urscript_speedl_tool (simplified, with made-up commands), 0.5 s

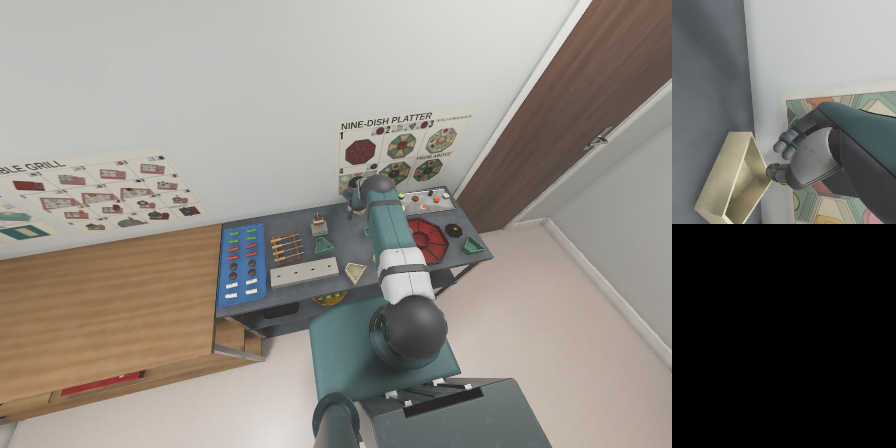R 97 924 789, 41 81 42, -65 -6 75, 17, tips 15 31 124, 21 63 125, 4 63 125. Base. Camera 985, 0 83 56, 100 0 0

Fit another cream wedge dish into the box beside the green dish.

speedl(in_tool([0.023, -0.004, 0.035, -0.01, 0.01, 0.04]), a=5)
rq_move(210)
set_thumb([0.000, 0.000, 0.000])
set_index([0.000, 0.000, 0.000])
set_middle([0.000, 0.000, 0.000])
set_base([0.000, 0.000, 0.000])
